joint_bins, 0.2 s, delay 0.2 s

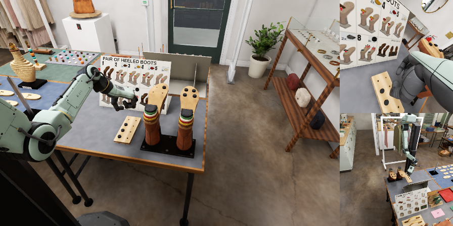R joints -104 12 84 -32 -77 59, 36 556 119, 1 0 -100, 68 73 0, 9, tips 22 36 129, 24 77 131, 8 52 89, -13 48 80. Torso joints 800. Base. Camera 500 -42 714, -27 71 -65, 93 36 1

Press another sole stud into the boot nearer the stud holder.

127 129 116 126 135 135 20 128 128 128 128 128 128 128 128 128 128 128 128 128 128 128 128
